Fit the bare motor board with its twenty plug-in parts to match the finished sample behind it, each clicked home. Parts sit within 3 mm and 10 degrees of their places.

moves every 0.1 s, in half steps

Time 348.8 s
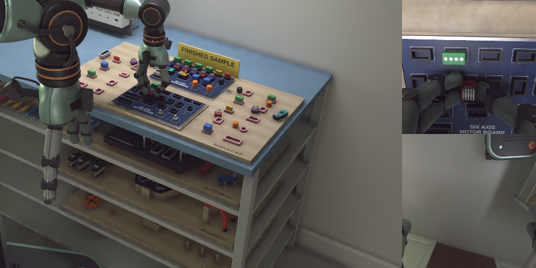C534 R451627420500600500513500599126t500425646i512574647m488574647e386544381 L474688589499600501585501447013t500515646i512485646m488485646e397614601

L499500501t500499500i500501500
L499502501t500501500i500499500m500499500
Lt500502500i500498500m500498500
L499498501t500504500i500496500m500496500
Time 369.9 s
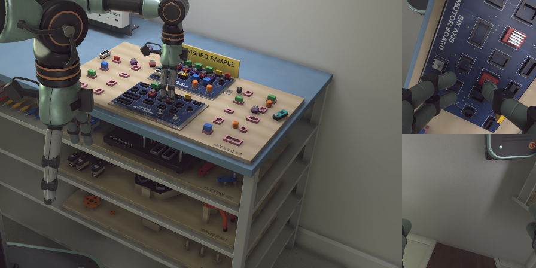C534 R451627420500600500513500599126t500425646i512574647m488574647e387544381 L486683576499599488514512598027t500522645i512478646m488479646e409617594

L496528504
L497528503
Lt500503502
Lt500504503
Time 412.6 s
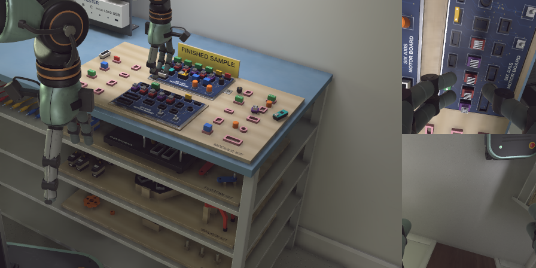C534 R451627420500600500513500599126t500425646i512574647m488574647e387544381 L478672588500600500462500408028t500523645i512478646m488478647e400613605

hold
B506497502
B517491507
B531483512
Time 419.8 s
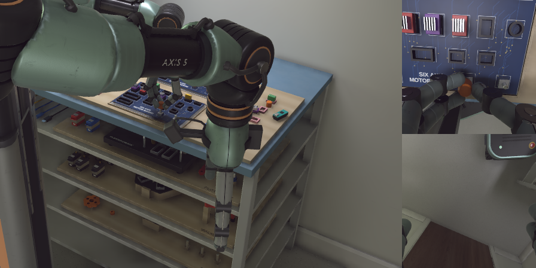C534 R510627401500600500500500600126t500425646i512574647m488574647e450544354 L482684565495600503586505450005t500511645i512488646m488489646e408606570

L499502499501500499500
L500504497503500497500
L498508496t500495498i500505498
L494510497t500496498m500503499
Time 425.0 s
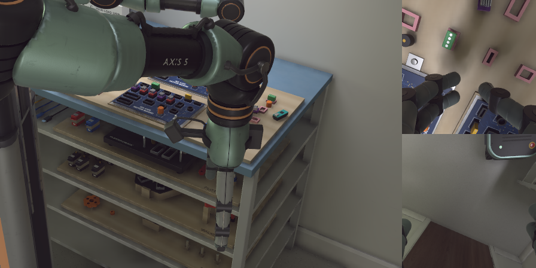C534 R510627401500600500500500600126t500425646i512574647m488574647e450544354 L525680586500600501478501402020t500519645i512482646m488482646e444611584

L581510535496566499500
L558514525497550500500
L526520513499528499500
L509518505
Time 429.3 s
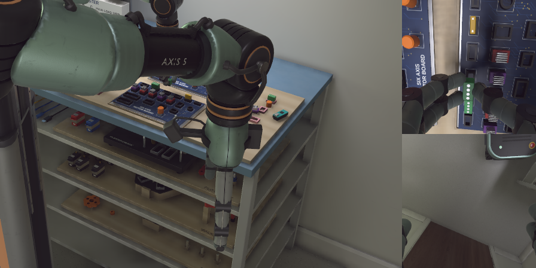C534 R509627401500600500500500600126t500425646i512574647m488574647e450544354 L484681594504600506450507414006t500511644i512488646m488488646e413587607

L499522501
L499516499
hold
Lt500480490i500518492m500517493
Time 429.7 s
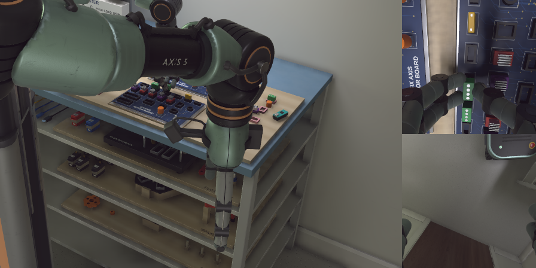C534 R510627401500600500500500600126t500425646i512574647m488574647e450544354 L484685594504600506450507413006t500511644i512488646m488488646e412590604

hold
L499500501
hold
L499502501
L499504501
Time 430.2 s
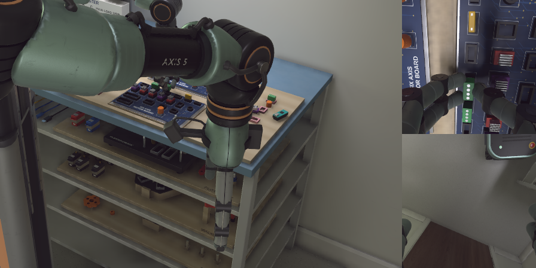C534 R510627401500600500500500600126t500425646i512574647m488574647e450544354 L484685594504600506450507414006t500511645i512488646m488488646e412590603

L497506503
L495508503t500481491m500516493
L496506502
L499504501
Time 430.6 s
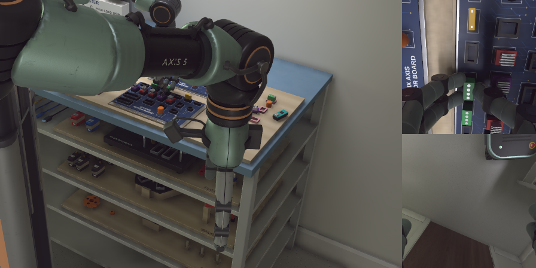C534 R510627401500600500500500600126t500425646i512574647m488574647e450544354 L484687594504600506450507414006t500512645i512489646m488488646e412591603

hold
hold
Lt500482491i500516493m500515494
hold
hold
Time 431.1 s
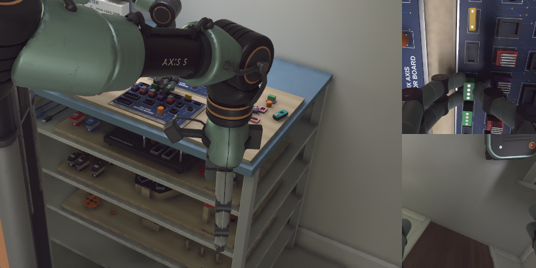C534 R510627401500600500500500600126t500425646i512574647m488574647e450544354 L484687594504600506450507414006t500512645i512489646m488488646e412591602

L499502501
L499506501
L500514500
L500524500
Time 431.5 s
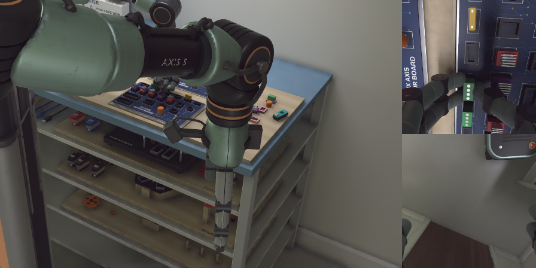C534 R509627400500600500500500600126t500425646i512574647m488574647e450544354 L484688594504600506450507414006t500511645i512489646m488488646e412592602

L499524501499500501500
L497518503t500481490m500515493
L497506503t500480489i500518492m500518492
L497494503t500478489i500519492
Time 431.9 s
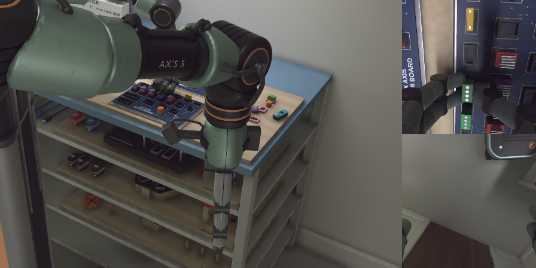C534 R509627400500600500500500600126t500425646i512574647m488574647e450544354 L484688594504600506450507414006t500510644i512488646m488488646e413593601

L497494503t500477488i500520491m500520491
hold
Lm500519491
hold
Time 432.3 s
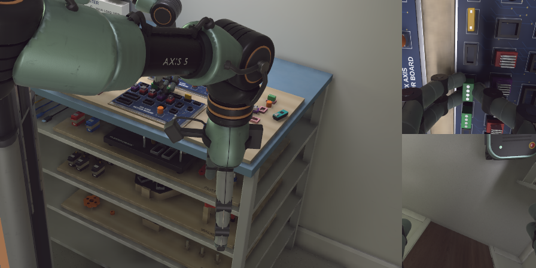C534 R510627401500600500500500600126t500425646i512574647m488574647e450544354 L484688594503600505450506414006t500511644i512488646m488488646e412592602

Lt500483492i500514494m500514494
L499500501t500494497i500505498m500505498
L499502501t500501500i500499500m500499500
Lt500502500i500498500m500498500
L499498501t500502500i500498500m500498500
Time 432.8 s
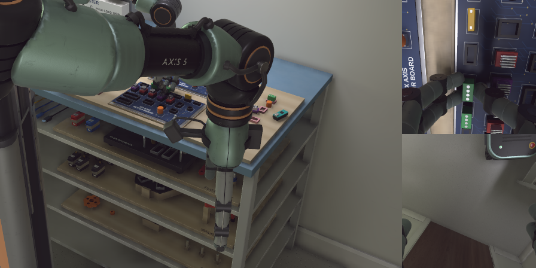C534 R509627401500600500500500600126t500425646i512574647m488574647e450544354 L484688594503600505450506414010t500513645i512486647m488486647e412592602

L499490501
L499480501
L499472499
L501470499500498500500
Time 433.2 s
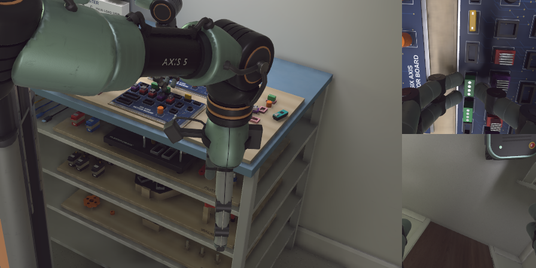C534 R510627401500600500500500600126t500425646i512574647m488574647e450544354 L484684594503600506450506414012t500514645i512485647m488485647e413589605

L518474498499488501500t500501500i500499500m500499500
L545478498499472501500t500502501
L578484494497454500500
L603490490497438500500t500502501i500499500
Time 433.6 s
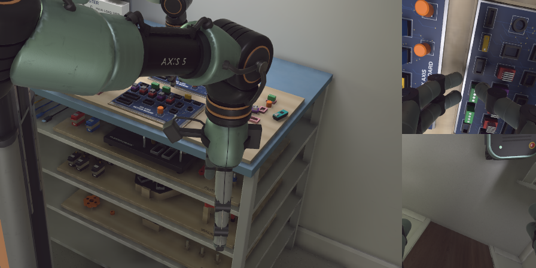C534 R509627401500600500500500600126t500425646i512574647m488574647e450544354 L492680594502600505466505406014t500516645i512485647m488484647e418593605

L618494488497428500500
L627494488497424500500
L628496489497422500500
L630496487499420499500
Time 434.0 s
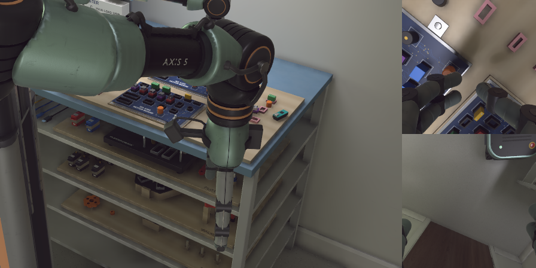C534 R510627401500600500500500600126t500425646i512574647m488574647e450544354 L517679591499600503519503402015t500517646i512484647m488484647e439607592

L628500489499420499500
L627502488499422499500
L623504489498424496500
L611508490500432497500
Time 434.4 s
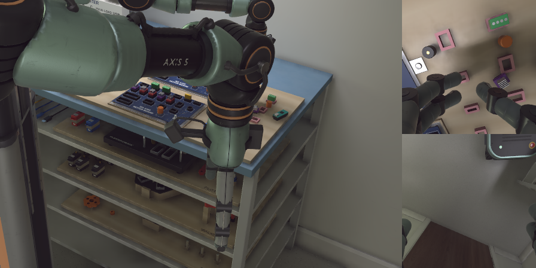C534 R510627401500600500500500600126t500425646i512574647m488574647e450544354 L543680589499600500567501426015t500517646i512484647m488484647e466610581

L590514492500444497500
L561520495500460497500
L528522498500478497500
L507520501
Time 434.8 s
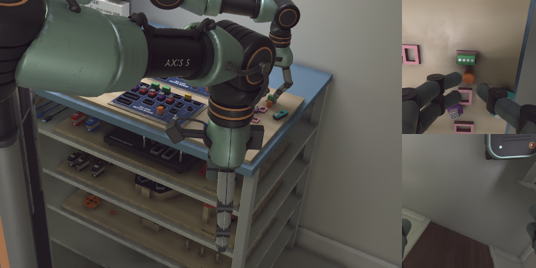C534 R510627401500600500500500600126t500425646i512574647m488574647e450544354 L558684588499600499587500450015t500517646i512484647m488484647e482606575

L497512500501500499500
L496504502
hold
hold
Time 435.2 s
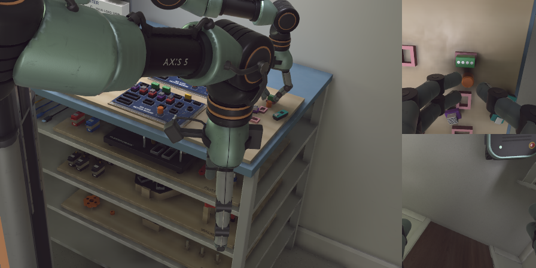C534 R510627401500600500500500600126t500425646i512574647m488574647e450544354 L558686588500600500587500450015t500517646i512484647m488484647e482606575

L499506501t500503500i500498500m500498500
L500512503
L500516500t500502500m500498500
L500516500
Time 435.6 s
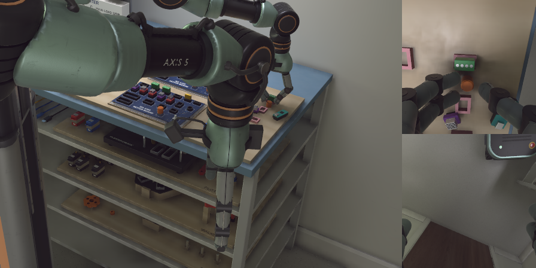C534 R510627401500600500500500600126t500425646i512574647m488574647e450544354 L558688588500600500587500450020t500519646i512482647m488483647e483605574

L497516500
L499510501
L499504501
hold
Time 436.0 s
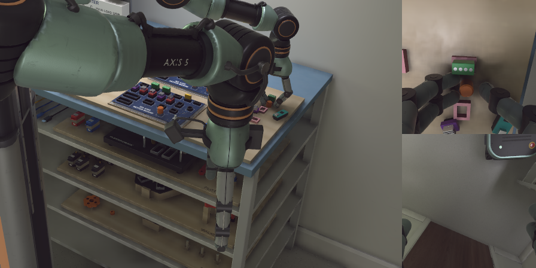C534 R510627401500600500500500600126t500425646i512574647m488574647e450544354 L558691588500600500587500450020t500519646i512482647m488482647e485605574

hold
L497498500t500494500i500505500m500505500
hold
Li500505500m500505500
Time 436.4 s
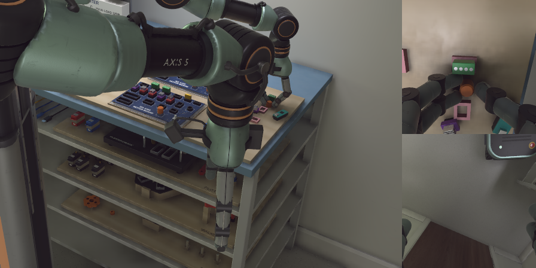C534 R510627401500600500500500600126t500425646i512574647m488574647e450544354 L558691588500600500587500450012t500514646i512486647m488486647e485605574

Lt500497499i500503499m500503499
Lt500491496i500507497m500507497
L497498500500498500500t500491496
L497492500t500495498i500503499m500504499
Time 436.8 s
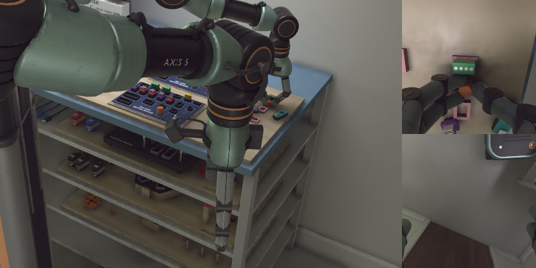C534 R510627401500600500500500600126t500425646i512574647m488574647e450544354 L558691588500600500587500451006t500511644i512489645m488488646e485605573

L497484500500500500500t500495498i500504499m500505498
L499468501t500493498i500505499m500507498
L494454500500504500500t500492497i500506498
L481454494500516500500
